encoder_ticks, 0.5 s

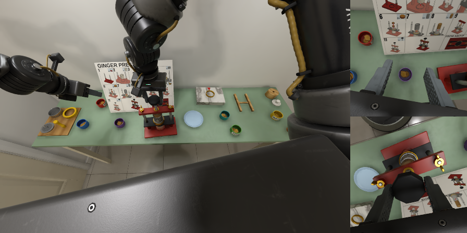R joints 132 -7 -127 107 -39 29 -143, 444 4 269, 0 0 -100, 24 97 0, 51. L joints 119 50 -116 128 -56 -12 -39, 529 256 278, 48 -22 -85, -42 -91 0, 53. Torso joints 768. Base. Camera 117 -14 649, 51 -11 -85, -21 -98 0
3546,1973,608,3263,1601,2376,421,51,3407,2614,729,3503,1408,1911,1599,53,768,0,0,2048

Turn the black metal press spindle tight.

3508,1996,663,3257,1522,2365,836,47,3407,2614,729,3504,1408,1910,1601,53,768,0,0,2048
